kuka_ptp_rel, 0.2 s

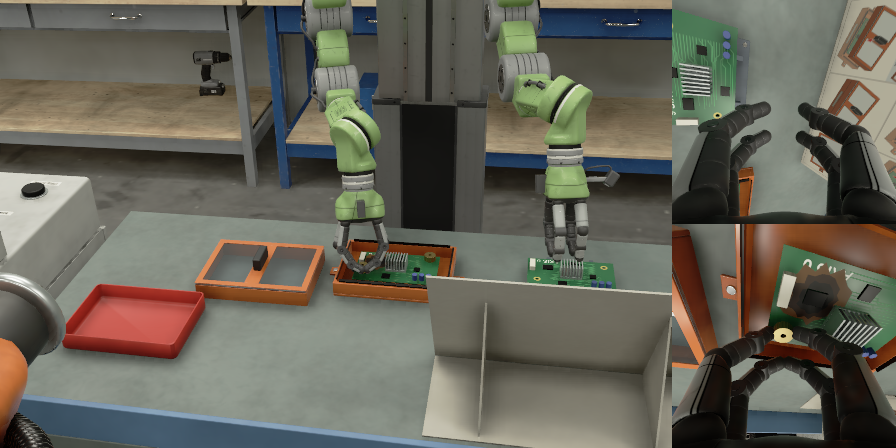R joints -18 -18 47 72 29 -98 -57, 512 -58 45, 33 9 -94, -26 96 0, 16, tips 19 -16 146, 18 16 146, -18 6 143, -18 -6 143. L joints 13 -19 69 59 34 -107 -150, 555 308 136, 35 8 -93, 92 15 36, 28, tips 18 22 147, 18 -22 147, -18 -22 147, -18 22 147. Torso joints 810. Base. Camera 1821 212 917, -84 -20 -50, -21 98 -5

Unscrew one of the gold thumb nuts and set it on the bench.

R: PTP_REL {A1 4.29, A2 1.80, A3 -0.92, A4 -0.95, A5 10.61, A6 -3.14, A7 -24.94}
R: GRIP(0.8)
L: GRIP(28.2)
